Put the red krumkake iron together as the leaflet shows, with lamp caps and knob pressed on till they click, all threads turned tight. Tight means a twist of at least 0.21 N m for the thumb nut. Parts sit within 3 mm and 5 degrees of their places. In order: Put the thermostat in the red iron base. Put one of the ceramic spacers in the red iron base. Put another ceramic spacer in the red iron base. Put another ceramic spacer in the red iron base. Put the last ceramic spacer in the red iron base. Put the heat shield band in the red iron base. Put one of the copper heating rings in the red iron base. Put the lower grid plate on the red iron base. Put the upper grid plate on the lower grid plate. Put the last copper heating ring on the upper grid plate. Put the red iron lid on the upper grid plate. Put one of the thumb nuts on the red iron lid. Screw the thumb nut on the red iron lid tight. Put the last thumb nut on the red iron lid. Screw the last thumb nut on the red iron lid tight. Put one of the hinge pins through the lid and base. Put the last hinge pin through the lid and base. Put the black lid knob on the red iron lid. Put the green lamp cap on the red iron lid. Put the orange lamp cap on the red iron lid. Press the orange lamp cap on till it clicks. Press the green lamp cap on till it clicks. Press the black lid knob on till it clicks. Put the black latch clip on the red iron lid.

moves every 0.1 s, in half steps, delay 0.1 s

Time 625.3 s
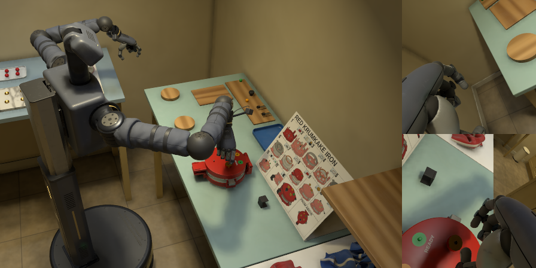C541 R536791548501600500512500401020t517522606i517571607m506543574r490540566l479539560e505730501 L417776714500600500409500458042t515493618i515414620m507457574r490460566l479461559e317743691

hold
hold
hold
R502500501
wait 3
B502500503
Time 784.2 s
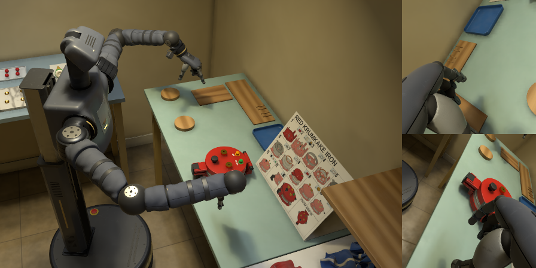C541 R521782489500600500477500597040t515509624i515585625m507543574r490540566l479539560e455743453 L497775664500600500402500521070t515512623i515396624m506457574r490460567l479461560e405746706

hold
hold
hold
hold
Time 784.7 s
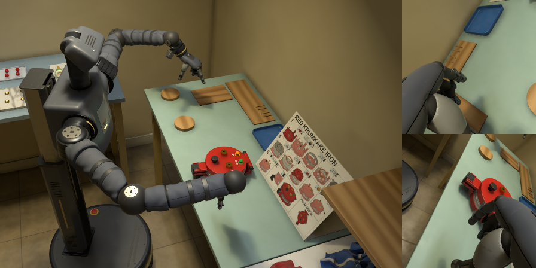C541 R521782489500600500477500597040t515509624i515585625m507543574r490540566l479539560e455743453 L497775664500600500402500521071t515512623i515396624m506457574r490460567l479461560e405746706

done
